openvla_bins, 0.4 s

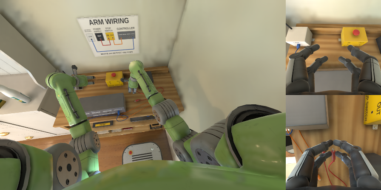R -95 -38 778, -23 51 83, -11 -86 50, 0, tips 18 -7 146, 18 6 146, -18 12 147, -18 -12 147. L -390 -102 678, -7 -17 98, 99 -9 5, 72, tips 18 44 147, 18 -44 147, -18 -23 147, -18 23 147. Base. Camera 737, 0 -53 -84

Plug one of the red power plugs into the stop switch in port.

121 92 137 113 136 219 0 128 128 128 128 128 128 128 128 128 128 128 128 195 89 142 134 141 147 147 128 128 128 128 128 128 128 128 128 128 128 128 128 128 128
